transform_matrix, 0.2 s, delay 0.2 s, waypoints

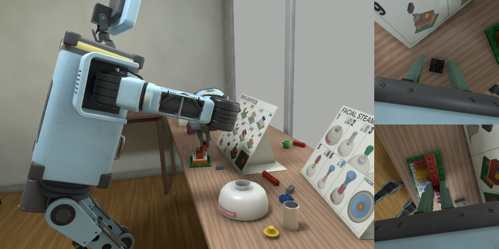R 468 -20 90, 10 18 -98, 89 -45 0, 14. L 575 167 41, 14 -35 -93, -92 -39 0, 47. Base. Camera -101 -1084 478, 41 88 -24, 90 -43 -7
right matrix: 0.436 0.895 0.097 0.468 0.876 -0.446 0.183 -0.020 0.207 0.005 -0.978 0.090; gripper: 0.014
left matrix: 0.358 -0.923 0.142 0.575 -0.853 -0.386 -0.351 0.167 0.379 0.005 -0.925 0.041; gripper: 0.047
base: 0.000 0.000 0.000

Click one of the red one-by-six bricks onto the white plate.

right matrix: 0.436 0.895 0.096 0.467 0.876 -0.446 0.183 -0.023 0.207 0.005 -0.978 0.076; gripper: 0.000
left matrix: 0.363 -0.919 0.153 0.575 -0.849 -0.394 -0.353 0.167 0.385 -0.001 -0.923 0.041
